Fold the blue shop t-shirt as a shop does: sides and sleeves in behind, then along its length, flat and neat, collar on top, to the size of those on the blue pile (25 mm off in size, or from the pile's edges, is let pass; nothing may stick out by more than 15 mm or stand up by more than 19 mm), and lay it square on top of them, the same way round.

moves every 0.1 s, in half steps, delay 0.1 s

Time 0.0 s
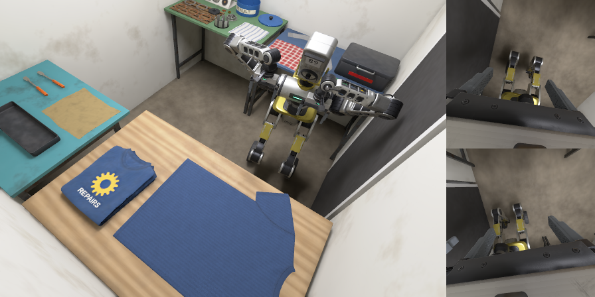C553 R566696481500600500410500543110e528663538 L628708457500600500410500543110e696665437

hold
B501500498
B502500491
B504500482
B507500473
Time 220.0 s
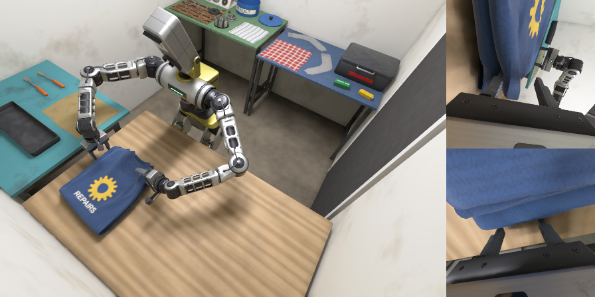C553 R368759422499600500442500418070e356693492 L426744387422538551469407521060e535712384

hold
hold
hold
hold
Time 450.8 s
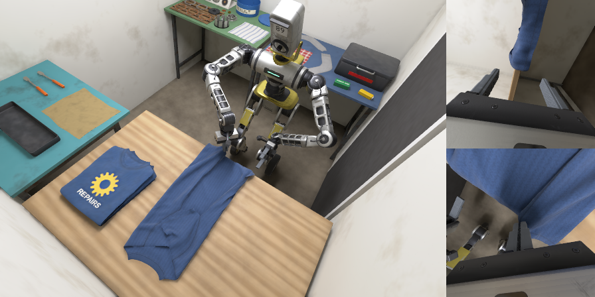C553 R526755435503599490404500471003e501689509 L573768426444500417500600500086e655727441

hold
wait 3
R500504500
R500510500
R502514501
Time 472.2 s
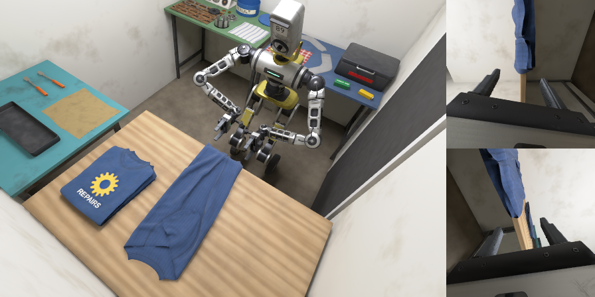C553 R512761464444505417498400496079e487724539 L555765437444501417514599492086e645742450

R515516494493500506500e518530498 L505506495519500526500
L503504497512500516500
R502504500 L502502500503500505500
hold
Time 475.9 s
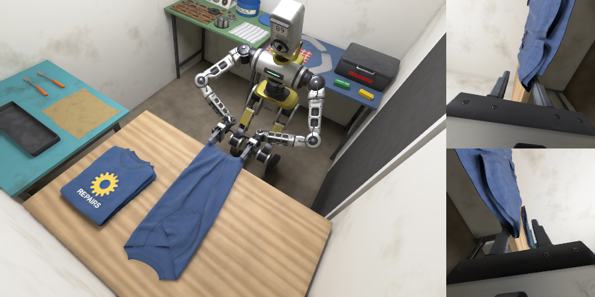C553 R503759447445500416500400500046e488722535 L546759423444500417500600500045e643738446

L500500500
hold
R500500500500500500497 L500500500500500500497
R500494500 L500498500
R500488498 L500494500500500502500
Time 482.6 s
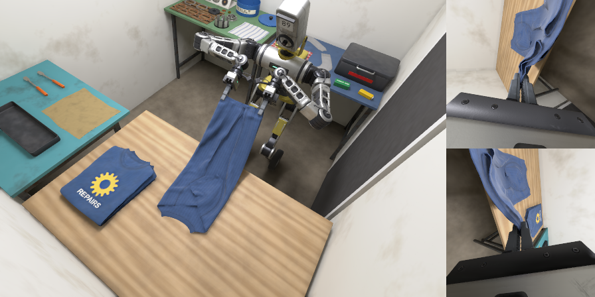C553 R519702477459553425475415454005e486678564 L564701454460553426525585547005e634696446

B455500501
B468500501
B484500500
hold
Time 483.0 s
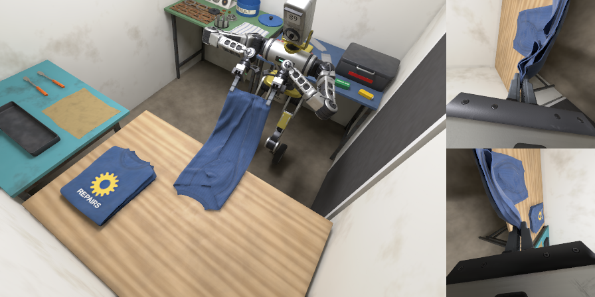C553 R530702492459552425475415454005e498678581 L574701469460553425525585547005e646696464

hold
hold
hold
hold
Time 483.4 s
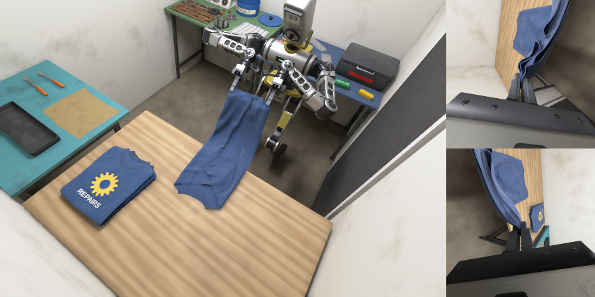C553 R529702492459553425475415454005e498678581 L574701468460553426525585547005e646696463

hold
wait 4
B502500500
B508500500
B518500501
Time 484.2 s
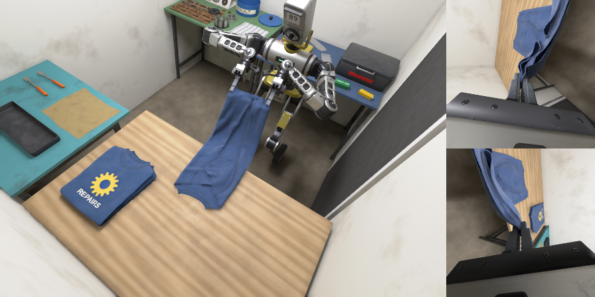C553 R529702491459552425475415454005e498678581 L574701468460553425525585547005e646696463

B529500501
B541500502
B550500502
B557500502
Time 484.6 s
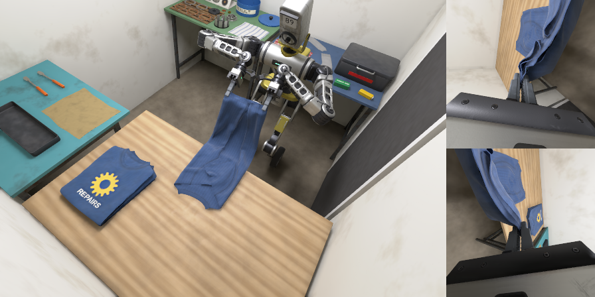C553 R521702479459552425475415454005e491678570 L566701456460553425525585547005e640696453

B562500502
B565500503
B565500503
B562500502
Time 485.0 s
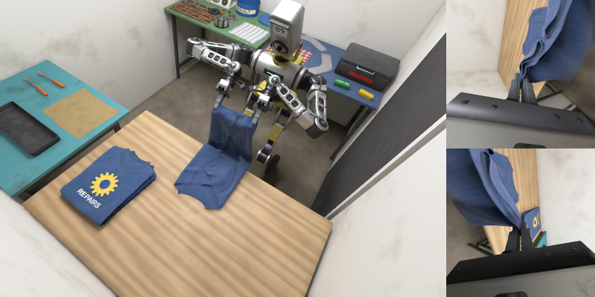C553 R507702455460553425476415453005e477678547 L552701432461553425525585547005e626696431

B558500502
B552501502
B544501502
B533500502
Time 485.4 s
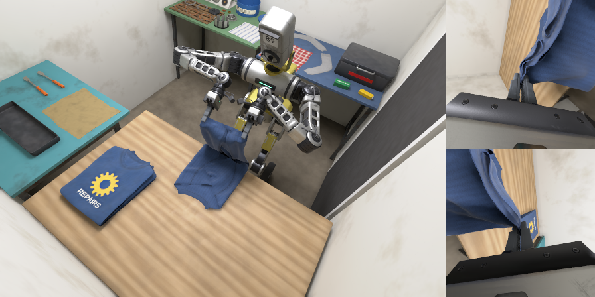C553 R493703432461553425476415453005e460678520 L538701409461553425525585547005e611696406

B522500501
B511500500
hold
hold
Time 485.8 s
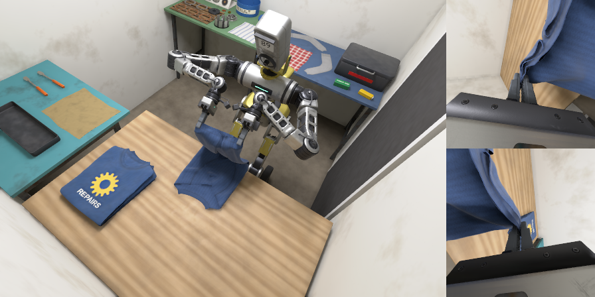C553 R490703426461553425476415453005e457678515 L535701404461553425525585547005e608696401

hold
hold
hold
hold
hold
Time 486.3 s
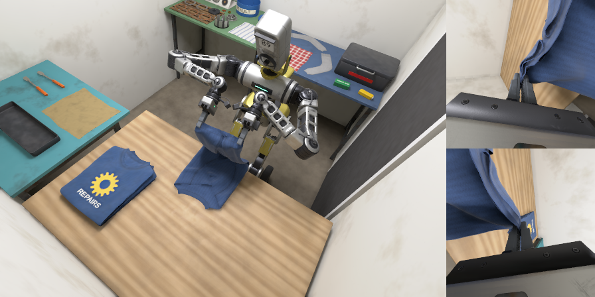C553 R490702427461553425476415453005e457678515 L535701404461553425524585547005e608696401

hold
R496512491509500494500 L495512489509500496500e508494498
R491524480520500489500 L488526476518502489500e516488496
R487530474524502488500 L486530470523502486500e517480496
R488530476521502486500 L486530470524502488500e514480497
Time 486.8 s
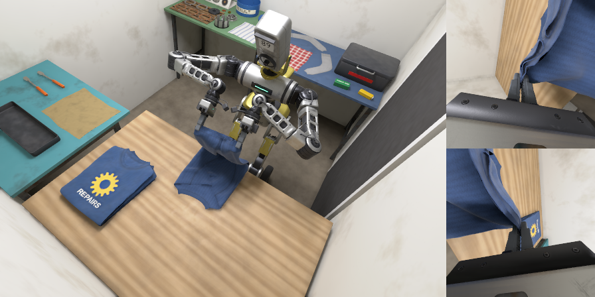C553 R489707423464563432471423444005e458678512 L533706400465564432530577556005e610694400

R488530476521502486500e501502487 L485530473522502488500e512480497
R488530476523500486500e508504473 L485530473522502488500e506482499
R490526476524500488500e502502483 L487528472522502488500e500492500
R490528476522502488500e510504467 L487530472524502488500
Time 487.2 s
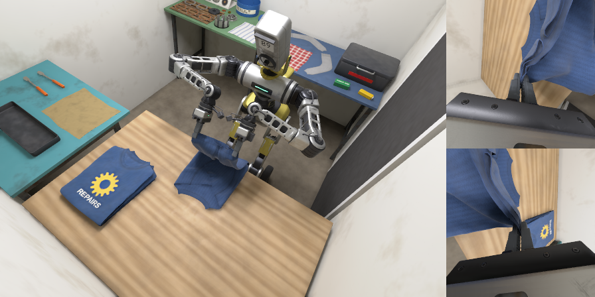C553 R486713418470577444464437432005e460678507 L531712394470577444537564568005e612690400

R488530476522502488500e514504464 L487530472523502486500
R488530476521502486500e514508464 L486528470522500488500
R488530476519500487500e514510466 L485532475520500489500
R488530476518500489500 L486532477518500489500
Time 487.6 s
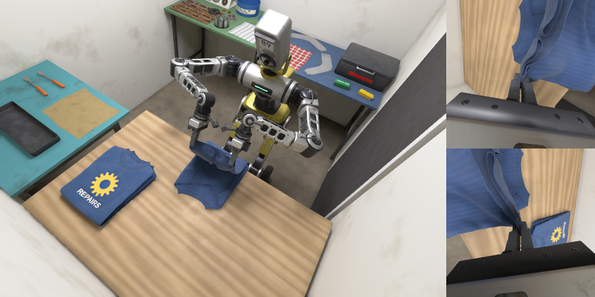C553 R484720412477588458458452423005e463680499 L528719388477588458542548577005e608692401

R486532477518500489500 L486532477516500490500
R486532477518500489500 L485532475516500490500
R486532477518500489500 L486534477518500489500
R486532477516500492500 L488534476518500489500
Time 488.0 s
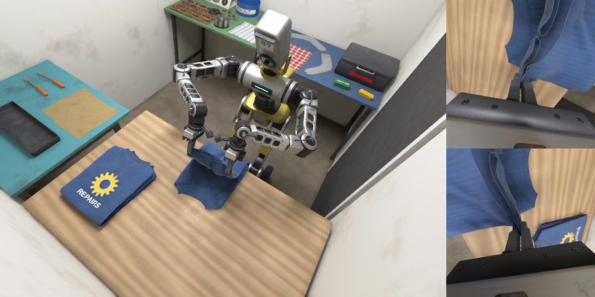C553 R481727407485594471455467417005e467682491 L525726382484594471545533583005e603694402

R486530477516500492500 L487532474516500492500
R488528478516500490500 L486530477516500492500
R492518485511500493500 L492518485511500493500
hold
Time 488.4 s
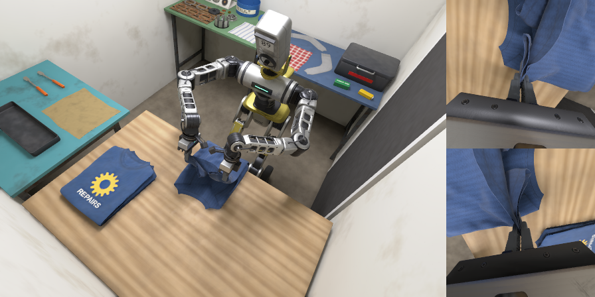C553 R479732403490598482453479414005e472685485 L522732378490598482547521586005e597695404

hold
hold
R500500500
hold
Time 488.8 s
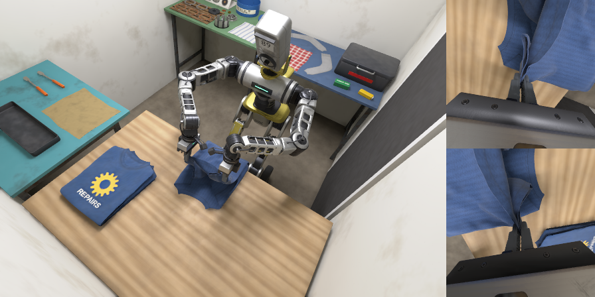C553 R479732403490598482453480414005e473685484 L523732378490598482547520586005e596695404

hold
hold
hold
hold
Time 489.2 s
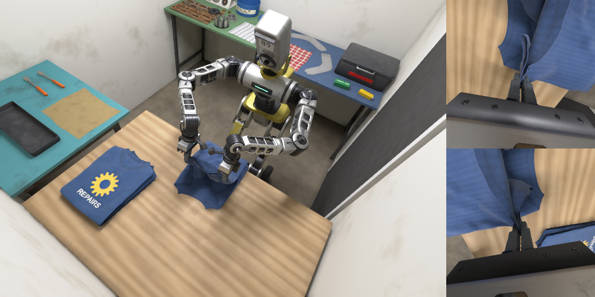C553 R479732403490598482453479414005e473685484 L523732378490598482547521586005e596695404

hold
hold
hold
hold
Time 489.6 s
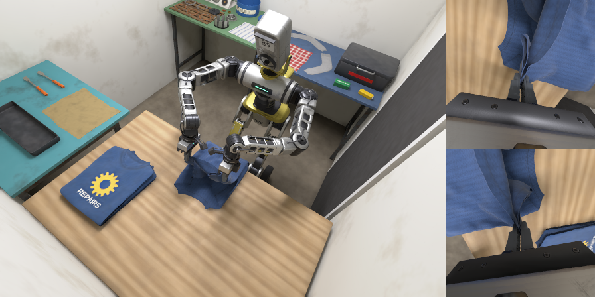C553 R479732403490598482453479414005e473685484 L523732378490598482547521586005e596695404

hold
R500500502 L500500502
R503500503 L501500504 B501500500
R504500507 L504500507 B503500500
R504500509 L504500509 B505500501
R507500511 L507500511 B507500501
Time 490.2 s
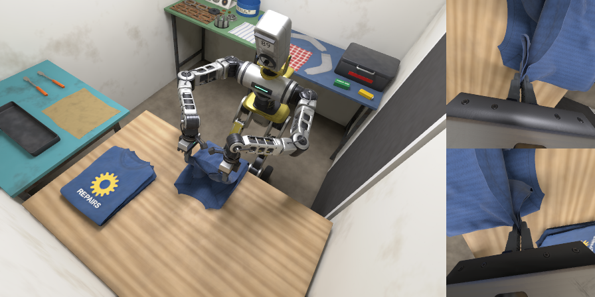C553 R479732403490598482453479414005e471685484 L523732378490598482547521586005e597695403

R509500512 L509500512 B508500501
R508500516 L508502515500502500500 B509500500
R509500518 L509500518 B510500501
R511500520 L511500520 B511500501
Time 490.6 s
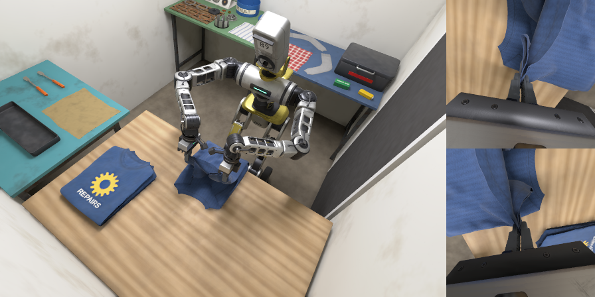C553 R479732403490598482453479414005e468685483 L523732378490598482547521586005e597696400

R513500519 L513500519 B512500501
R514500523500502500500 L514500521 B513500501
R515500525e488492519 L513500526 B514500501
R515500525 L515500527 B515500502
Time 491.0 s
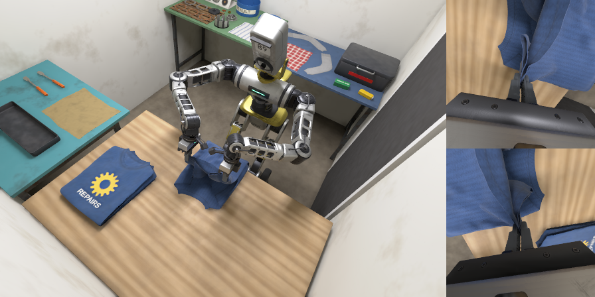C553 R479732403490598482453479414005e463685482 L523732378490598482547521586005e598697395

R515500527 L517500527 B516500502
R516502529 L515500527 B516500501
R516500529 L513500528 B516500501
R516500531 L516500529 B516500502
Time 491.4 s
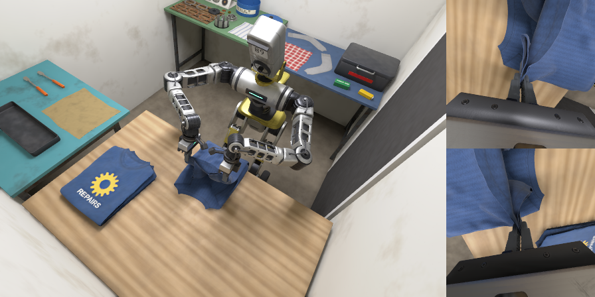C553 R479732403490598482453479414005e457684479 L523732378490598482547521586005e598698388

R517500529 L517500529 B517500502
R517500529 L516500529500502500500 B517500501
R516500529502502500500 L516502529e512496497 B517500501
R516500529 L516500529 B516500502
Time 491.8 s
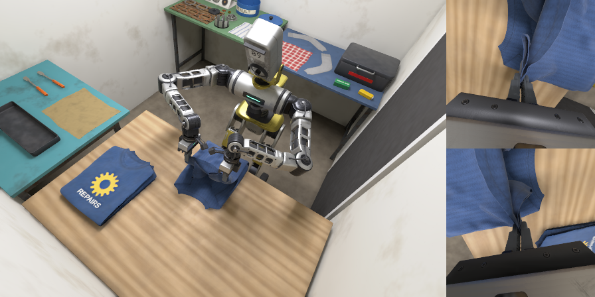C553 R479732403490598482454479414005e451684476 L523732378490598481547521586005e597699382

R516500529 L515500527 B515500502
R515500527 L515500525 B515500501
R515500527 L515500525 B515500501
R513500526 L512500524502502500500 B514500501
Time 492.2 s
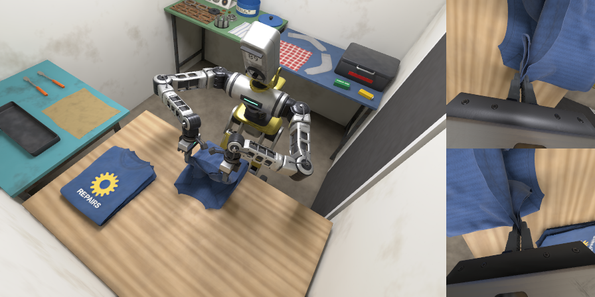C553 R479732403490598482453479414005e444684472 L523732378490598481546521586005e596699374

R512500524e495490514 L512500522 B513500501
R512500522e497490511 L512500522 B512500501
R511500518500502500500e496498509 L511500520 B511500501
R510500516 L508500516 B510500501
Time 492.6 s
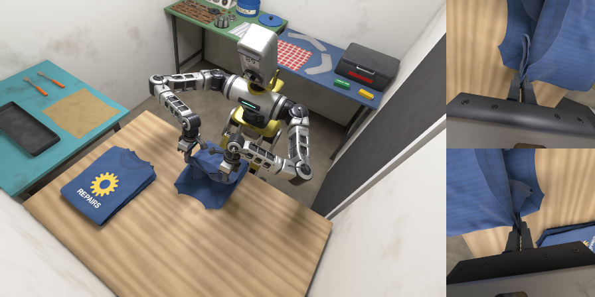C553 R479732403490598482453479414005e441683471 L523732378490598482547521586005e595700370

R508500516 L508500515 B508500501
R505500513 L507500513 B507500501
R505500511 L506500509 B506500501
R504500507 L503500505 B504500500
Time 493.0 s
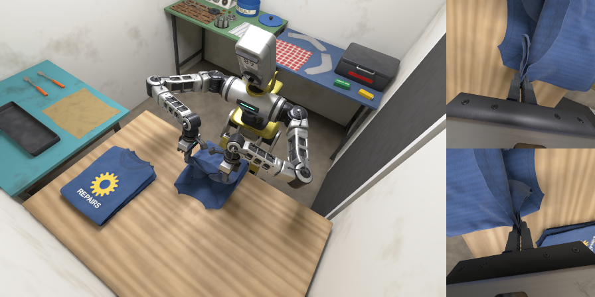C553 R479732403490598482453479414005e439683469 L523732378490598482547521586005e594700367

R501500506 L501500506 B503500500
hold
R500500502
hold
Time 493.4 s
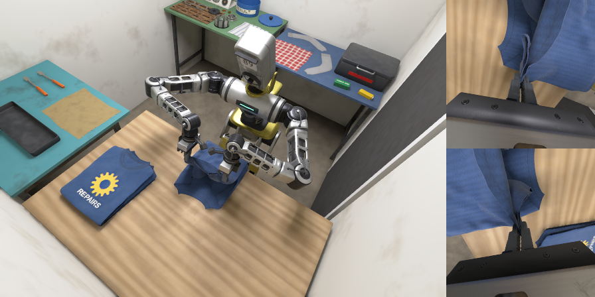C553 R478733403490598482453479414005e438683468 L523732378490598482547521586005e594700366

hold
hold
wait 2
R496512491507500496500 L496512491507500496500e498496500
R491522482513500493500 L489524482513500493500e498488499
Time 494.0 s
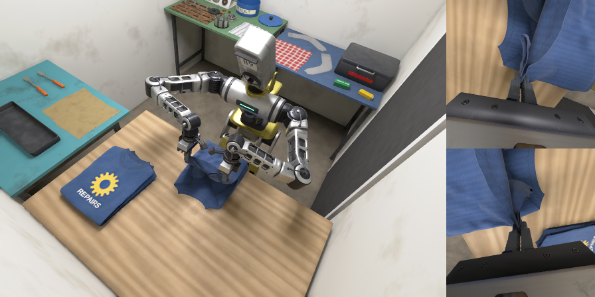C553 R479733403490598482453479414005e438683468 L523732378490598482547521586005e593700366

R488528476516500490500 L488528476516500490500e490492500
R488528478516500490500 L488526478516500490500
R488526478514500490500 L488528478516502492500
R489528480514500490500 L489530480515502492500
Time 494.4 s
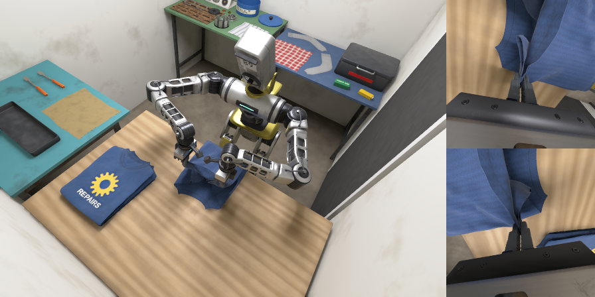C553 R476739398497600495452494412005e440687462 L520738373497600495548506588005e591700366

R490526484513500493500 L490528484513500493500
R495526487511500495500 L493526489511500493500
R496526491509500494500 L496526491509500494500
R496526491509500494500 L496528491509500494500
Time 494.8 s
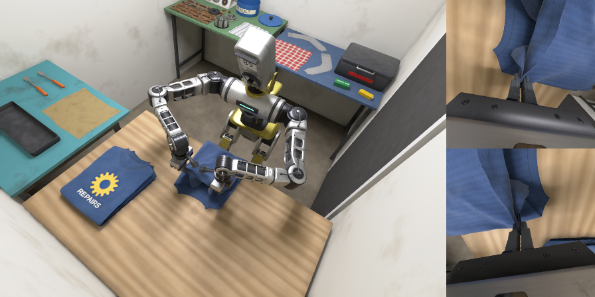C553 R475744395502600503452504412005e442690458 L518744370502600504548496588005e588702367

R496526491509500496500 L496528491509500496500
R496528491511500495500 L496526491509500496500
R496526491509500494500 L496526491509500494500
R496524491509500494500 L496526491509500494500
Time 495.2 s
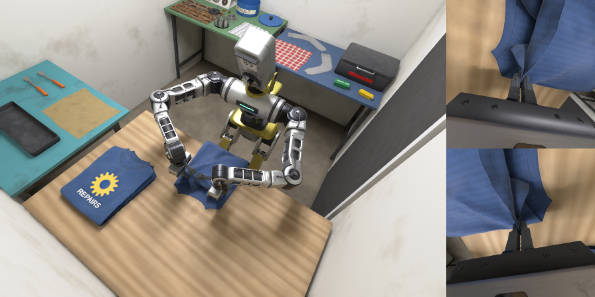C553 R474750393506599511452512413005e445693454 L518749368506599511548488587005e586705368

R497514495 L499516494
R500506498 L500504498
hold
hold
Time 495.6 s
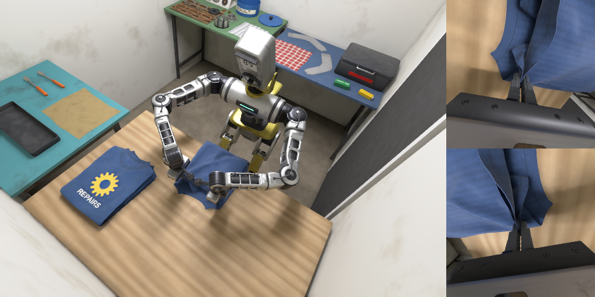C553 R473753392508599515453517413005e446695452 L517753366508599515547483586005e583706369

hold
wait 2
L500500500502500500500
hold
hold
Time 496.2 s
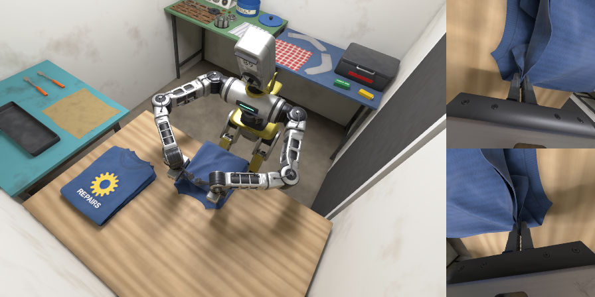C553 R473753392508599515453517413005e446695452 L517753366508598515547483586005e583706369

hold
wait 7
R497508497498500500500 L499508496497500503500
R497518495495500503500 L497518495493500504500
R495522495493500506500e497502505 L497522497493500504500
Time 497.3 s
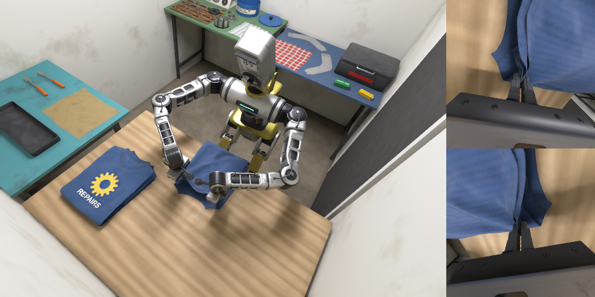C553 R473754391508599514453516413005e446696452 L517754366507599513548485587005e584706369

R496520493491500504500e496500507 L497522497493500504500
R496520493491500504500 L499522494493498506500
R497520495493502504500 L499520494493498506500
R497512497 L500512498495500503500
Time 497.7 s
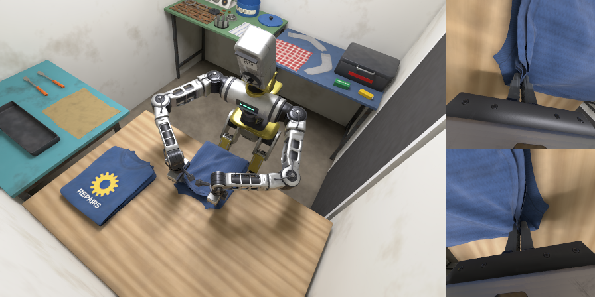C553 R472759390504600507452509413005e446696453 L516759365504600508547491588005e585708369

hold
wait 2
R500502500
R500508500499498502500 L500508500
R500514498 L502514500
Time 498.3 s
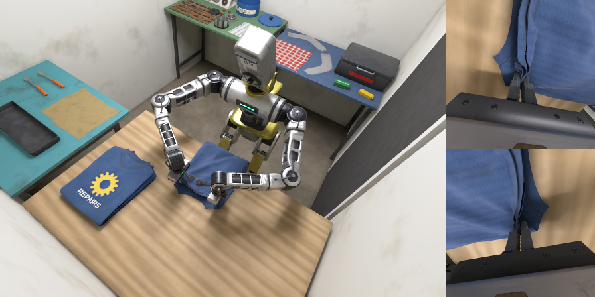C553 R472760389504600506452507413005e445697454 L516760365503600506548493588005e586709369

hold
R500502500 L500500498500500498500
L500500498
L500504500
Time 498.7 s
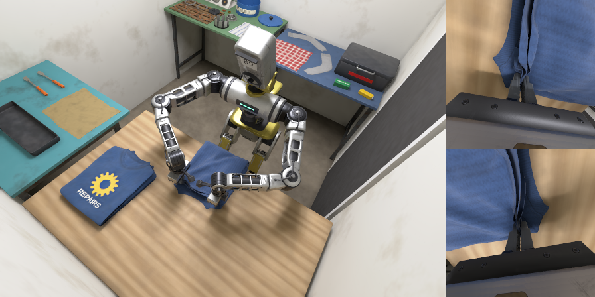C553 R472761389503600506452506412005e445698453 L516761365504600506548493588005e586709369

R500504500 L500506500
hold
L500504500
hold
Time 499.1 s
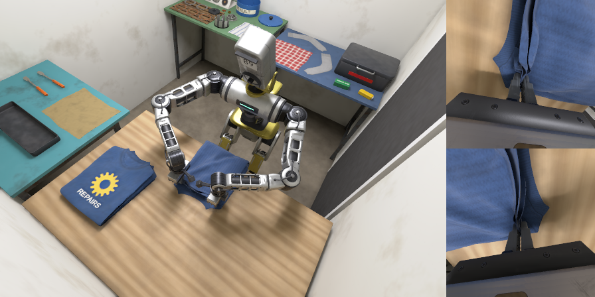C553 R472761389503600506452506412005e445698453 L516762365504600506548493588005e586710369

hold
R497504497 L499504496
R497504495500500500510 L497504495498500500510
R496504493499500502500 L496504493
R496502493499500502508 L496502493499500502507
